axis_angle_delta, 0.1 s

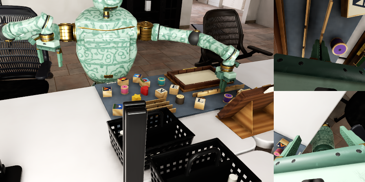R 397 -303 195, 1 -1 -100, -51 -86 0, 110. L 535 611 54, 1 0 -100, 98 22 1, 3. Base. Camera 1599 -49 681, -86 15 -49, 15 99 3

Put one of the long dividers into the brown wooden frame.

right position: 0.0 0.0 0.0
left position: -2.7 -0.5 2.2; rotation: -0.72 0.57 0.40 0.1; gripper: 0.0
base: 0.0 0.0 0.0
